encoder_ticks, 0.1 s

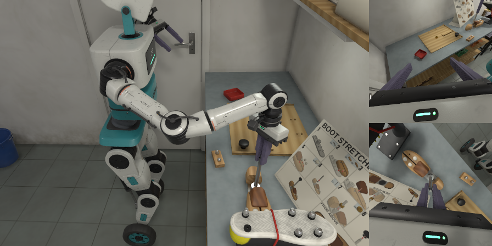R joints 75 40 -54 62 -113 107 160, 576 -373 182, 0 0 -100, -57 82 0, 13. L joints -40 27 108 143 -56 101 -20, 203 378 321, 74 -32 -59, -41 -91 -2, 128. Torso joints 391. Base. Camera 376 -1037 843, -8 79 -60, 100 7 -4
2901,2505,1434,2753,758,3265,3869,13,1591,2359,3281,3681,1408,3202,1822,128,391,0,0,2048

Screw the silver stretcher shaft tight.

2901,2505,1433,2753,758,3265,3863,28,1591,2359,3281,3680,1408,3202,1822,128,391,0,0,2048
